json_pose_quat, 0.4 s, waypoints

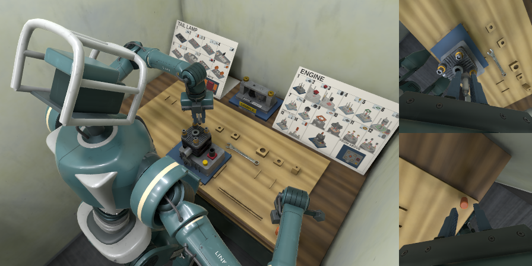R 274 -456 82, 0 0 -100, -73 -69 0, 35. L 368 -27 243, 1 0 -100, 64 -77 1, 19. Base. Camera -92 -494 947, 45 46 -77, 66 -75 -7
{"right": {"position": [0.274, -0.456, 0.082], "rotation": [0.001, 0.919, -0.395, 0.001], "gripper": 0.035}, "left": {"position": [0.368, -0.027, 0.243], "rotation": [0.002, 0.940, 0.340, 0.003], "gripper": 0.019}, "base": [0.000, 0.000, 0.000]}

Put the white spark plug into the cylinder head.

{"right": {"position": [0.273, -0.456, 0.082]}, "left": {"position": [0.346, -0.020, 0.219], "rotation": [-0.004, 0.848, 0.530, -0.001], "gripper": 0.000}}
